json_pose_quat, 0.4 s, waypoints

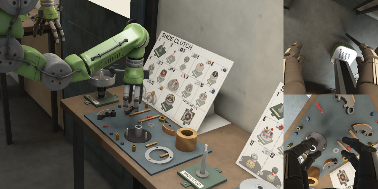R 482 -211 100, 0 -1 -100, 68 73 -1, 62, tips 18 -43 147, 18 35 147, -18 34 147, -18 -32 147. L 442 438 168, 0 0 -100, 34 -94 0, 126, tips 18 74 147, 18 -74 147, -18 -74 147, -18 74 147. Base. Camera -272 -1279 762, 54 72 -43, 82 -57 5
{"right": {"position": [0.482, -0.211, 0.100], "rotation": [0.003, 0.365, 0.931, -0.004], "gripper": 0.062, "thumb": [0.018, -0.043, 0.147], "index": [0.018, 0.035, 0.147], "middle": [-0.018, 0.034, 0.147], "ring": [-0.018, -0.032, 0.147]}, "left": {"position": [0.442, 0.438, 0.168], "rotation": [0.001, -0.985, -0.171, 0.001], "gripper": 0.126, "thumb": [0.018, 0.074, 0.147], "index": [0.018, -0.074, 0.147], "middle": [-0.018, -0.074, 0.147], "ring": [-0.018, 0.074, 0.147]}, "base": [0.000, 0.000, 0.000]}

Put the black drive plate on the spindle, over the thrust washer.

{"right": {"position": [0.477, -0.288, 0.074], "rotation": [-0.002, 0.241, 0.971, -0.001], "gripper": 0.041, "thumb": [0.018, -0.032, 0.147], "index": [0.018, 0.026, 0.147], "middle": [-0.018, 0.026, 0.147], "ring": [-0.018, -0.027, 0.147]}}
